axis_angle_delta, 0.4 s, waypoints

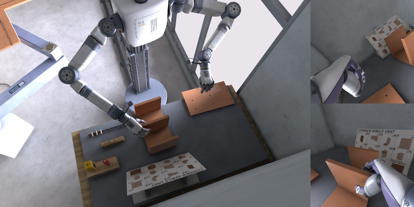R 573 -244 177, 7 64 -77, 100 1 10, 37, tips 15 21 124, 21 73 126, 4 73 125, -12 74 121, -27 76 109. L 549 163 245, 35 -21 -91, -88 27 -40, 0, tips 21 -44 80, 17 -48 125, 6 -44 74, -10 -40 66, -22 -39 60. Base. Camera 980 -393 1412, -38 20 -90, 46 89 0

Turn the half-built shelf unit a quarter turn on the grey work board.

right position: 0.0 0.0 0.0; rotation: 0.61 -0.77 -0.20 0.1; gripper: 2.1; thumb: 0.0 0.7 0.0; index: 0.0 -1.1 0.0; middle: 0.0 -0.9 0.0; ring: 0.0 -0.8 0.0; little: 0.0 -0.9 0.0
left position: 0.0 0.0 0.0; rotation: 0.11 -0.18 -0.98 0.2; thumb: 0.0 0.0 0.0; index: 0.0 0.1 0.0; middle: 0.0 0.0 0.0; ring: 0.0 0.0 0.1; little: 0.0 0.0 0.0
base: 0.0 0.0 0.0
